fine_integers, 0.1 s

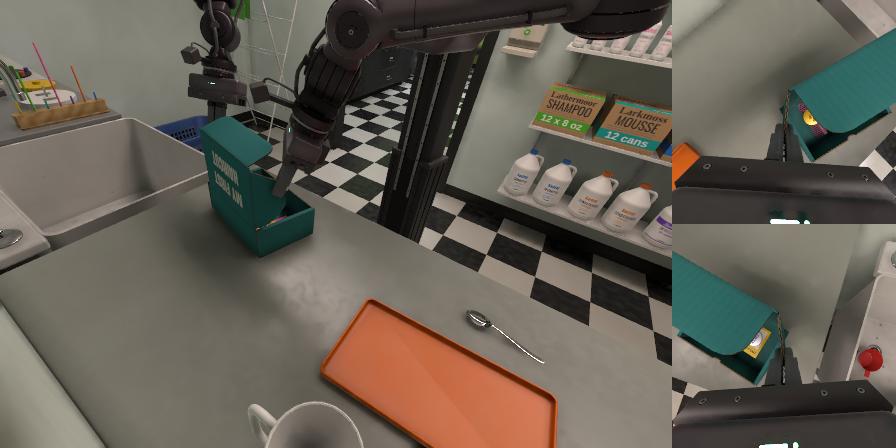R 546 -132 169, 30 22 -93, 57 -82 -1, 2. L 549 122 169, 30 -23 -92, -59 -81 1, 2. Base. Camera 817 527 475, -57 -54 -62, -74 67 9
54593,-13153,16864,-28319,-8873,-5474,200,54926,12184,16870,28211,-9104,5538,179,0,0,0

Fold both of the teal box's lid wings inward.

54083,-12086,16787,-29514,-5681,-5708,0,54413,11137,16792,29436,-5928,5777,50,-7,-5,-4
